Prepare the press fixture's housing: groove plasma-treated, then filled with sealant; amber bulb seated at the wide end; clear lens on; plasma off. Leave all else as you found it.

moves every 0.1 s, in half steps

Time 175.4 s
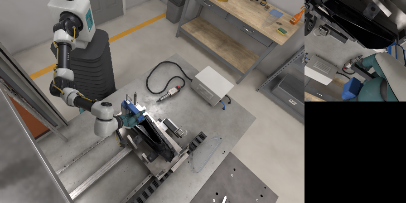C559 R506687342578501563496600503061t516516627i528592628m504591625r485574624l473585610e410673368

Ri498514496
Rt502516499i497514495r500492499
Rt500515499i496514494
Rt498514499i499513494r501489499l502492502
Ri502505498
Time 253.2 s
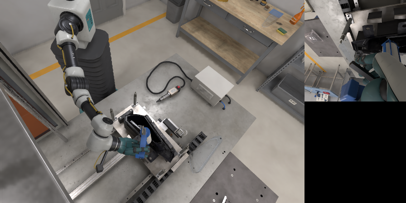C559 R512687294599493488509598515072t502514626i526612622m503590627r488577625l477587609e425672371

R497488506506508501500
R500484502506514501500
R500484504506512501500
R495488506506506501500
hold
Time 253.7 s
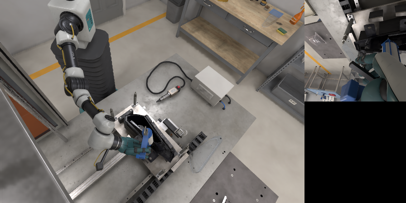C559 R513685293598493482510598516073t502514626i527613621m503590627r488577625l477587609e424673371

R493494509
hold
hold
hold
Ri495494502m501487498
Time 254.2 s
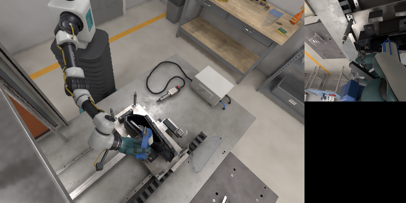C559 R513685293598494482509598516072t502514626i526612622m503589627r488577625l477587609e424673371

Ri495490504m500490501
Ri497487504m499491500
Ri502486504m499492501
Ri502486503m500490499
Ri501486502m500490499
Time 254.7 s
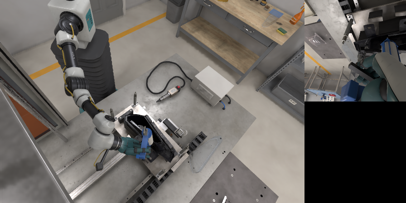C559 R513685293598494482509598516055t500513626i524593628m503573627r489576625l477586609e424673371

Ri500486502m501490499
Rt503518500i500486501m501490498r500485497
Rt505518500i500486501m501490498r500487498
Ri499486500m500489497l500494501
hold
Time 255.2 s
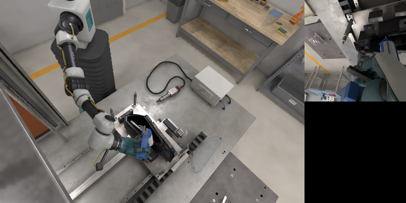C559 R513685293598494482509598516046t500512625i525580629m504567626r489573625l478584609e424673371

hold
Ri501507500m500508500
Ri500505500m500510501
Ri501514498m501510501
Rt503518500i497512497m501510500r500487498
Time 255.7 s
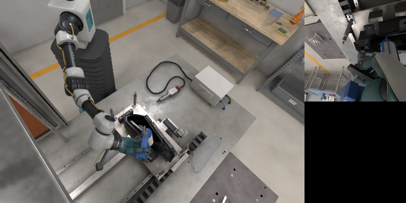C559 R513685293598494482509598516057t501513625i525592628m504577627r489575625l478585609e424673371

Ri496512497m500509500
Rt502517500i495511497m500509500r500484497
Rt501516499i498511496m499508499
Rt500516499i502511496
hold
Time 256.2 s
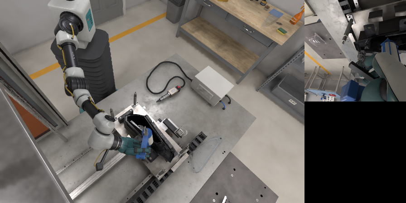C559 R513685293598494482509598516068t502514626i521604625m503589626r489577625l477586609e424673371

hold
hold
R495494506506504501500
R496494502508508501500
R498494500510512501500
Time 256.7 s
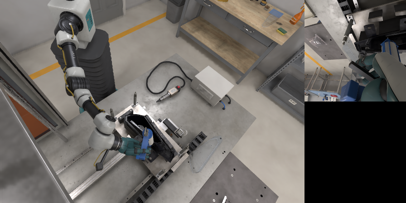C559 R513686292598494479509598517070t502514625i523608624m503590626r489577625l477587608e425672372

R496496500508512501500
R496496504508508501500
R493494505
hold
hold
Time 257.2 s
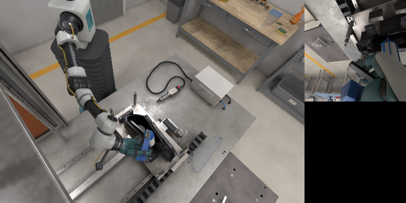C559 R513686290596496474510598519070t501514625i523608623m503590626r489577625l477587608e427672372

hold
Ri499501499m501488499
Ri499491503m500492502
Ri500486504m499492501
Ri502486504m499492501
Ri503486502m500490499
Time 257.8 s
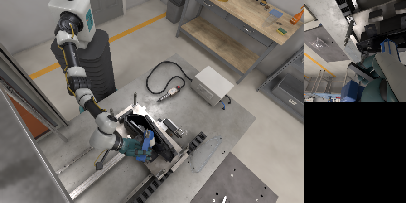C559 R513686291597496474510598519058t500514625i523595627m503578627r489576625l477587608e427672372

Ri503485502m501490499
Rt502516500i503485501m501490499
Rt503517500i501486501m500490499r500484497
Rt504517500i499488500m500490498r499486498l499494501
hold
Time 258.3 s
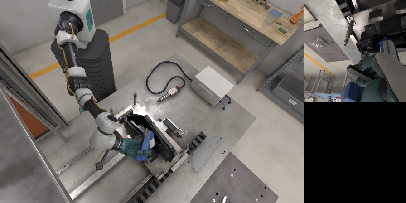C559 R513686290597496474510598519048t499512625i526581629m503568627r490573625l478585609e427672372

hold
hold
Ri501507500m500509501
Ri502514499m500511501
Ri499514498m501510500
Ri497514497m501510500
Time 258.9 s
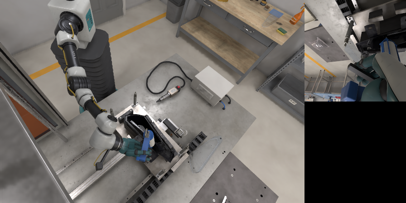C559 R513686290596496474510598519058t500513625i527594628m504578627r489575625l477586608e427672372

Rt502516500i496512497m500510500r500484497
Ri498511497m499510500
Rt501516499i502512495m499506499
Rt500516499i504511495
hold
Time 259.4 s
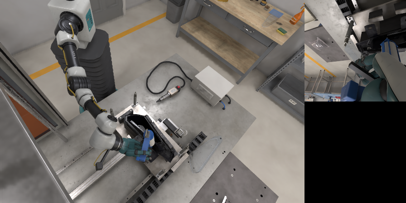C559 R513686290597496474510598519071t501514625i525609623m503590627r489576625l476586608e427672372

hold
R478498498508504497500
R467504489512508495500
R467502489
R482498502508504499500
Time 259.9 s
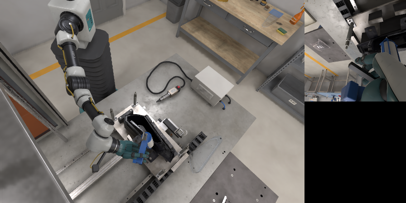C559 R510688287596495471512597522072t500513625i527611622m503590626r489576625l476586608e426671371

hold
hold
hold
hold
R491492511t515513502i502503499
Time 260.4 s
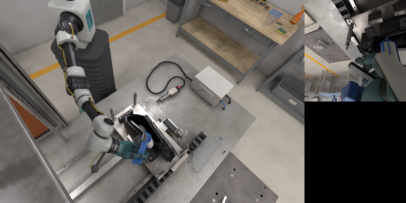C559 R510688287595495470512597523072t500513625i527611622m503590626r489576625l476586608e426671372

hold
Rt513513501i501502499
Rt508512500
Ri500499500r500483497l501497500
Rt503511499l502497500
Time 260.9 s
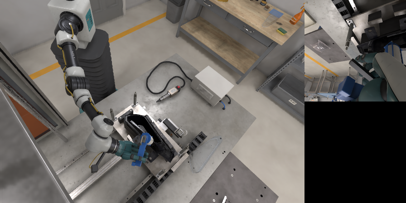C559 R510688287595495470512597523073t513514627i528614621m503590626r489576625l476584609e425671371

Rt501511499i500498501l502498500
Rt510510499i499496502
Rt515512500i499497502
Rt515514500i500501500
Rt510514499
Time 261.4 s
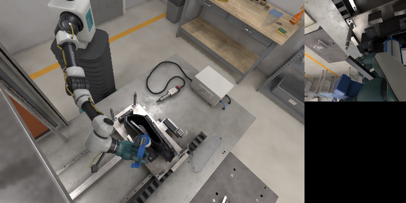C559 R510688287595495470512597523070t523516627i527611622m503590626r489575625l477584609e425671371

Rt505515499i501503498l502498500
Rt499515499r500484497
Rt495516499i500500501l503499500
hold
R497496508502502498500
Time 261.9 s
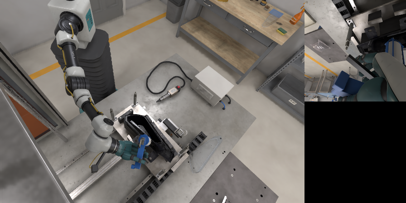C559 R510688287595495470512597523069t525518627i528613621m503590626r489575624l477585609e425671371

R501500506502504500500t501516498i500501499l501498500
R506502505502506500500
R507502507502506500500
R505502507500506500500t499515499
R503502506500506500500t498514499i501506497l502498500
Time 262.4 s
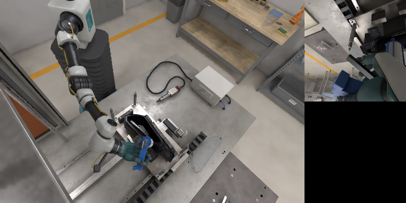C559 R512690286594495467513597521066t525519627i528610622m503590626r489575624l477584608e429671373

Rt497515498i501509495
R497494510t496516498i501507496l502499500
hold
hold
hold
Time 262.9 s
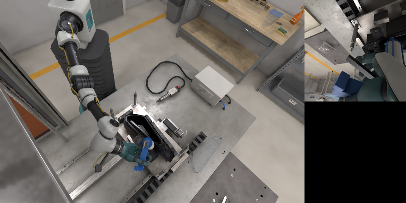C559 R513690285594495465513597519068t523519627i528614621m503590626r489576624l477585608e431670373

hold
hold
R491490513
hold
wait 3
Rt502515498i493493503m501487499
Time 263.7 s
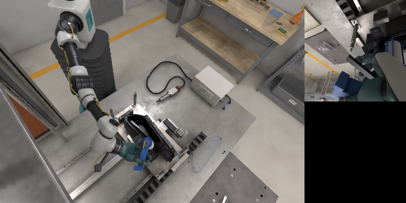C559 R513690285594495465513597519068t523519627i528614621m503590626r489576624l477585608e430671373

Rt503515498i494491504m500491501
Rt503515498i496487505m499491501
Ri502486504m499491500
Rt499515499i505486504m500490500
Rt498516498i505485503m501490499
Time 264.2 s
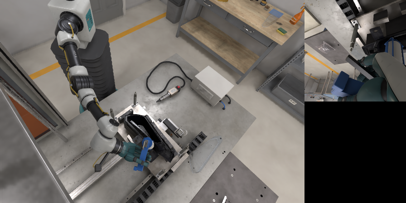C559 R513690285594495465513597519055t525517627i525600626m503574627r489574624l477584608e430671373

Rt498518498i504485503m501490499r500485498
Rt500520498i501486502m501489498r500487498l501500500
Rt502520497i498486501m500491498
Rt505521497i496488501m500494498r499488498
hold
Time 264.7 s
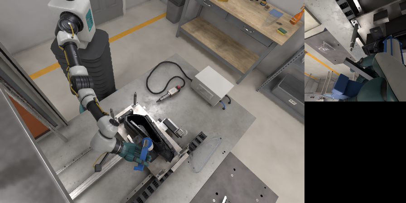C559 R513690285594495465513597519047t522516627i527587628m504569626r490572624l477584608e430671373

hold
Ri500499501m500510501
Ri503514497m500511501
Ri503513497m501512502
Ri504513496m500511501
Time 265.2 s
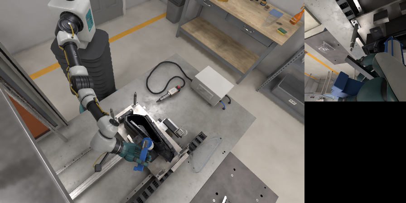C559 R513690285594495465513597519058t525518627i528602625m504579628r489574624l477585608e430671373

Rt500516498i505513495m500510499r500485497l502499500
Rt498515498i504512494m499508498
Rt496514498i502511494m500504499r500484497
Rt495514498i499504498l503499500
hold
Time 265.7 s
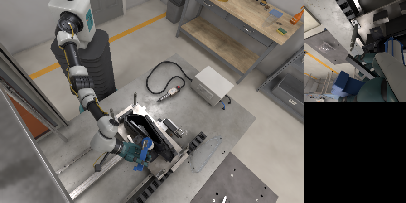C559 R513690285594495465513597519069t524519627i532615620m504590627r489575624l477586608e430671373

hold
R496490518
R500488524
R500490524
hold
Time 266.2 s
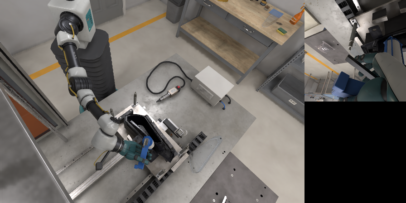C559 R514690287594495465513597520068t523519627i531614621m504590627r489575624l477586608e427674373

R493492511
hold
hold
hold
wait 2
R493492507
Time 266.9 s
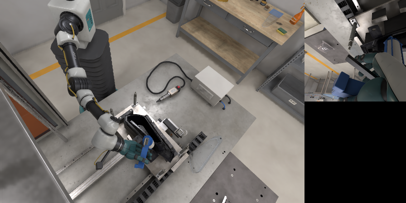C559 R514690287594495465513597519068t523519627i531614621m504590627r489575624l477586608e427675373

hold
hold
hold
hold
Rt503514498i491492504m500487499l502496501
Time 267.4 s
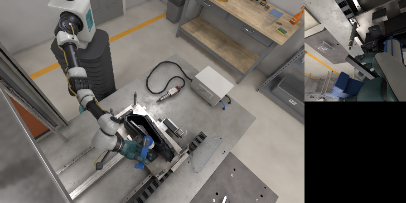C559 R514690287594495465513597519068t523519627i530614621m504590627r489575624l477586608e428674373

Rt504514498i491490504m499490500l502494501
Rt504514498i494487505m499490501l501493501
Rt502515498i501486504m499491500
Rt500516498i503488503m500490500l502496500
Rt498517498m501490499
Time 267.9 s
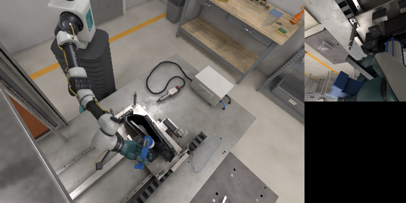C559 R514690287594495465513597519053t526518627i525598627m503572627r489572624l477582609e428674373

Rt496519498i501495501m501490499l502498500
Ri500499500m501490498
Rt497519497i500501500m500490498
Ri501498501l501497501
hold
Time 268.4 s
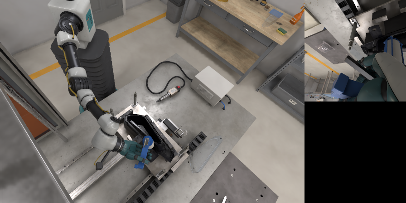C559 R514690287594495465513597519053t523516627i526598627m503569627r489571624l477583609e428674373

hold
R489478509t503520497
R483464507t505520497
R477444508t505520497
R473436512t503520497
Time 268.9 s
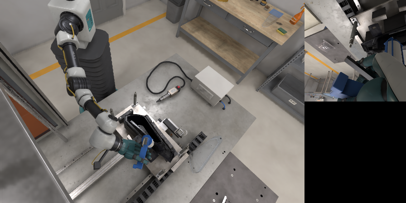C559 R513685287594495465513597520052t526516626i526598627m503568627r489570624l477581610e426673372

R478432522502496500500t501520497i500496501
R485436531498490500500t499520497
R500446548492480497500
R513456561488472497500
R523466576486464497500
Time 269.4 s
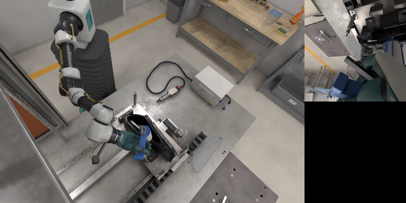C559 R513672296597492479511598514052t525516626i526598627m503568627r489570624l477581610e419672370

R531470585486462497500
R536474594486460497500
R539478598486462497500
R541482604486464497500
R540488608486468497500
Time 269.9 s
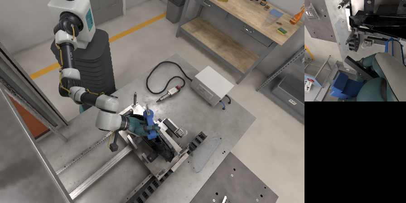C559 R523668319599489511511599503052t525516626i526598627m503568627r489569624l477581610e418674370

R540494610488470497500
R540498614488472497500
R536504616486472495500
R532510617486472495500
R525516619485472493500
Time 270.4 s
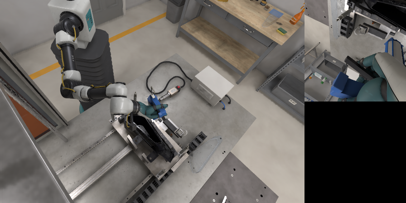C559 R532670346593487535516598493051t525517626i526598627m503568627r489569624l477581610e418680372

R521520618485472493500
R516526618483472492500
R512530616481472490500
R504532617479472490500
R498534616479472490500
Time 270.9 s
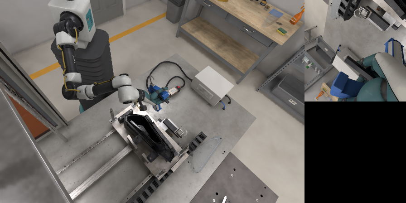C559 R535678374581488557527594481051t525517626i526598627m503568627r489569624l477581610e416689375

R489534618481474490500
R486536615483476488500
R480538615483476490500
R476538612485478489500
R470538612485478489500
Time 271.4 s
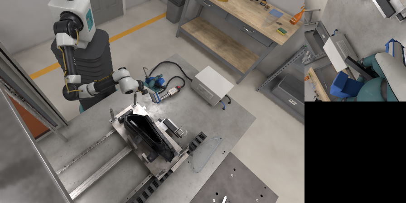C559 R531688402567490573541588474051t526517626i526598627m503568627r489569623l477581610e412700380

R466538613487478489500
R462538613487478489500
R460536611489478487500
R456536610489478487500
R454536608489480489500
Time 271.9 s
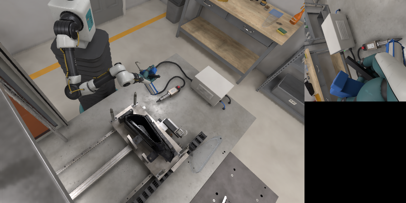C559 R523698425554491584554580474050t526517626i526598627m503567627r489569623l476580610e407714391

R450536610489480489500
R450534608491480489500
R450534608493480487500
R453532600493482489500
R466520567495488491500
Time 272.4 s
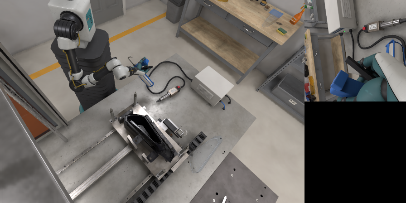C559 R510708452538492592566572479050t527518626i525598627m503567627r489568623l476580610e402731416

R485504531
R497496506498498500500t497519497
Rt496519497
Rt495519497
R500494504498500500500t494518497 B501502496
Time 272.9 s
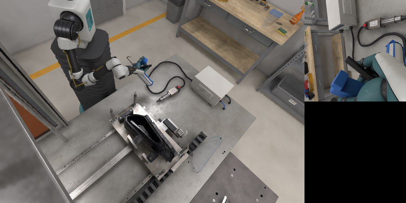C559 R509709454537493593567572479049t526518626i525598627m503567627r489568623l476580610e401732420

B502510484
B505520467
B509530451
B512537438
B513542430
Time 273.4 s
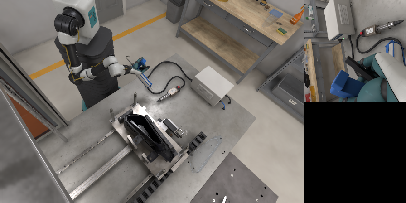C559 R507709451551493586563571469049t524519626i525598627m503567627r489568623l476580610e397733433

R504496502498500500500 B513542429
B512540433
B510534443
B507525456
B505516473
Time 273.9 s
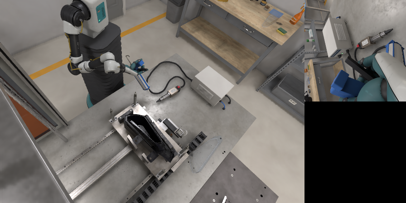C559 R505709447567493574555571457049t523519626i525598627m503567627r489568623l476580610e391732450

hold
hold
hold
hold
hold
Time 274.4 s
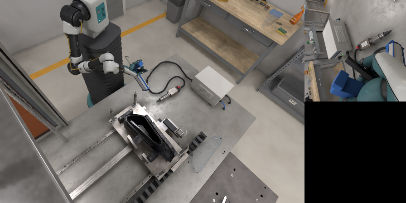C559 R504709445567493574555571456049t523519626i525598627m503567627r489568623l476580610e391732452

hold
hold
hold
hold
R483520511494504497500
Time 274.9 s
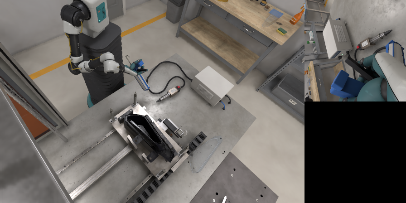C559 R504709446567493574555571456049t523519626i525598627m503567627r489568623l476580610e392732453

R466548519490506495500
R453570528486508495500
R453570526485508493500
R460570522485508491500
R469570515485508489500
